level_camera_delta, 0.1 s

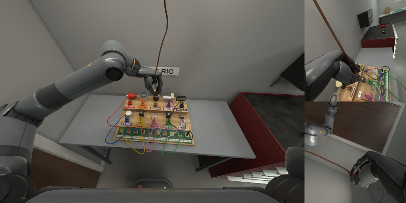R 19 -190 346, -55 34 76, -81 -1 -59, 7, tips 16 34 123, 25 58 124, 6 57 125, -14 43 56. L 19 315 335, 25 95 -19, -79 9 -60, 5, tips 16 -34 124, 24 -54 125, 6 -57 125, -13 -40 66. Base. Head 0 49. Camera 642, 0 75 66, 100 0 0

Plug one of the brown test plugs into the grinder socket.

R500500500500500500493t502513496i499492497m500494497r500500500 L500500500500500500495t502487496i499508497m500505498r500500497 B500500500
